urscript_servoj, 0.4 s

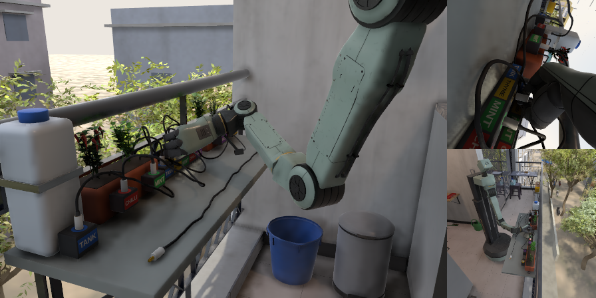R joints 20 16 96 69 -87 -139, 685 20 60, 87 30 -40, -32 95 1, 0, tips 14 59 126, 26 57 131, 8 54 74, -14 52 68. Torso joints 536. Base. Camera -154 613 371, 68 -68 -28, -70 -71 0
servoj([0.3472, 0.2866, 1.6820, 1.2017, -1.5110, -2.4329])
rq_move(255)
set_thumb([0.014, 0.059, 0.126])
set_index([0.026, 0.057, 0.131])
set_middle([0.008, 0.054, 0.074])
set_ring([-0.014, 0.052, 0.068])
set_torso([0.536])
set_base([0.000, 0.000, 0.0000])

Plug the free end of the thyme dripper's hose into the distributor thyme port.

servoj([0.3433, 0.2862, 1.6797, 1.1918, -1.5118, -2.4409])
set_thumb([0.024, 0.068, 0.118])
set_index([0.029, 0.046, 0.119])
set_middle([0.008, 0.055, 0.078])
set_ring([-0.014, 0.051, 0.070])
set_base([-0.001, 0.000, -0.0014])
